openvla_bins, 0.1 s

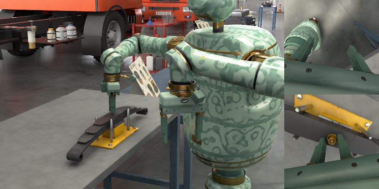R -123 62 1759, -1 97 24, 19 24 -95, 27. L 104 113 1131, 1 97 26, -99 5 -15, 79. Base. Camera 619, 0 -97 -25

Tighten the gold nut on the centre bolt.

128 128 128 128 128 128 5 128 128 128 128 128 128 184 128 128 128
